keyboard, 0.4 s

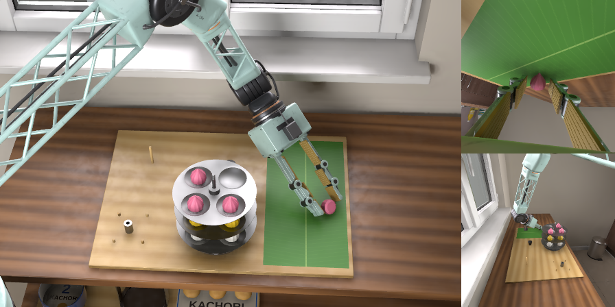R 194 1466 1152, 53 62 -58, 74 0 67, 54. Base. Camera 1509, -2 75 67, 100 2 0

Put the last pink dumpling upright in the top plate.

> x15
